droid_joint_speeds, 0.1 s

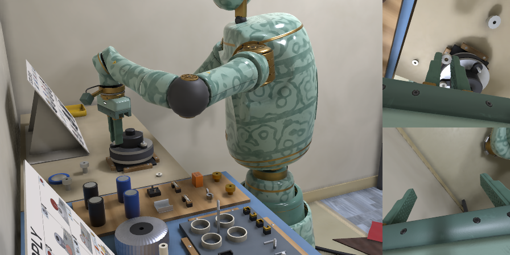R joints 57 22 123 126 83 131 -22, 34 -523 752, -2 -1 -100, 0 100 -1, 110. L joints 96 59 -77 109 131 -122 -51, 488 296 934, 0 0 -100, 60 -80 0, 17. Torso joints 237. Base. Camera 269 1375 1328, 1 -95 -32, -100 0 -3

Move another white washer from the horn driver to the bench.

[0.00, 0.00, 0.00, -0.01, 0.00, 0.00, 0.00, 0.00, -0.48, 0.34, 0.04, 0.10, -0.63, 0.57, 0.09, 1.00, 0.000, 0.000, 0.000, 0.00]
